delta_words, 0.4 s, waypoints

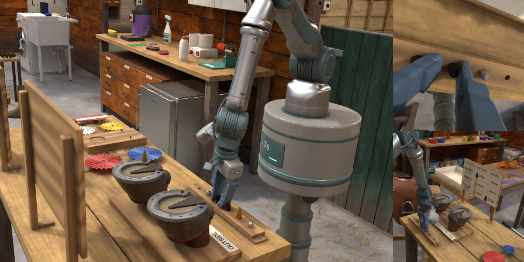R 94 606 1133, -9 99 15, -54 -17 83, 24. Base. Camera 622, 2 34 94, 100 -5 0

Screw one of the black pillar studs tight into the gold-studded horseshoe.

R down 1 tipaway 0 close 24 B500500500
